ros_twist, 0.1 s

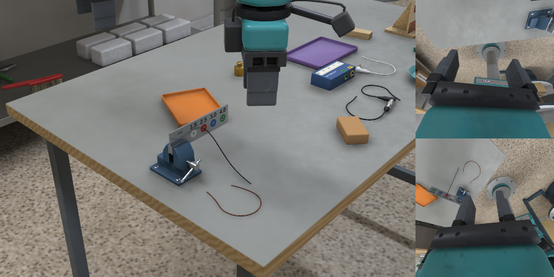R 700 -174 1043, 0 0 -100, -47 -88 0, 43. L 604 227 1051, 0 0 -100, 0 -100 0, 94. Camera 330 -703 1352, 41 75 -52, 87 -48 -1

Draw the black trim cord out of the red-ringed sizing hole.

right_twist: {linear: {x: 0.034, y: 0.200, z: -0.088}, angular: {x: -0.03, y: 0.04, z: -0.70}}
right_gripper: {position: 0.030}
left_twist: {linear: {x: 0.000, y: 0.000, z: 0.000}, angular: {x: 0.00, y: 0.00, z: 0.00}}
left_gripper: {position: 0.094}
